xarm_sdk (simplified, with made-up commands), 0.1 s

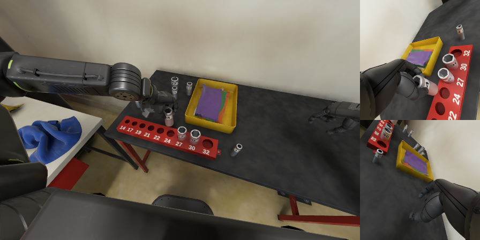R 418 -420 178, 10 -10 -99, 70 71 0, 25, tips 12 13 105, 13 66 105, 5 37 62, -8 34 56, -18 33 50. L 416 96 156, 1 0 -100, -72 69 -1, 25, tips 13 -23 104, 20 -59 105, 3 -62 105, -9 -36 47, -18 -35 43. Base. Head 8 52. Camera 127 10 504, 61 9 -79, 14 -99 0
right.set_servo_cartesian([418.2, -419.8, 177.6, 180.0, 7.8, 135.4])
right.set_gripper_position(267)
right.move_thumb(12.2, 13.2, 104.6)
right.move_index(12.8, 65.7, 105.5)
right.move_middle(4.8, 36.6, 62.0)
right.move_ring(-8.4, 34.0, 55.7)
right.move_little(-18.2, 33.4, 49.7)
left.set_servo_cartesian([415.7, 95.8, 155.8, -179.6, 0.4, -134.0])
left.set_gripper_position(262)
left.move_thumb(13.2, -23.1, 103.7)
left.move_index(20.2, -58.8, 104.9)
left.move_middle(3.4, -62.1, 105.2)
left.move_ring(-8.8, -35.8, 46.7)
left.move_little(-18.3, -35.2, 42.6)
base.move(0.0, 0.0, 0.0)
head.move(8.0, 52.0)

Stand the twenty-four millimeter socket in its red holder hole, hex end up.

right.set_servo_cartesian([418.5, -419.8, 177.4, 180.0, 7.8, 135.4])
right.set_gripper_position(265)
right.move_thumb(12.3, 13.7, 104.6)
right.move_index(12.8, 65.4, 105.5)
right.move_middle(4.8, 36.7, 62.0)
right.move_ring(-8.4, 33.9, 55.1)
right.move_little(-18.0, 33.4, 49.8)
left.set_servo_cartesian([405.7, 92.5, 124.4, -180.0, -0.1, -134.7])
left.set_gripper_position(105)
left.move_thumb(16.1, -54.2, 88.9)
left.move_index(17.9, -42.6, 99.8)
left.move_middle(5.0, -43.9, 98.7)
left.move_ring(-9.0, -36.0, 46.4)
left.move_little(-18.0, -35.1, 42.6)
base.move(0.0, 0.1, 0.0)
head.move(8.1, 51.9)
